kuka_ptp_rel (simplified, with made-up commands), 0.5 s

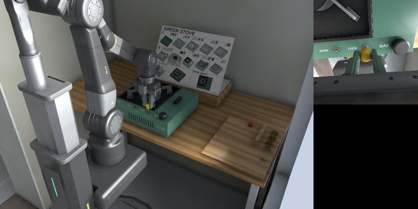R joints -4 3 123 0 54 6, 301 -48 131, 0 0 -100, -3 -100 0, 24. Torso joints 374. Base. Camera -581 -654 829, 71 45 -55, 53 -85 -1

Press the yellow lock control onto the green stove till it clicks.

PTP_REL {A1 -0.03, A2 0.40, A3 0.07, A4 0.00, A5 -0.46, A6 0.03}
GRIP(0.0)
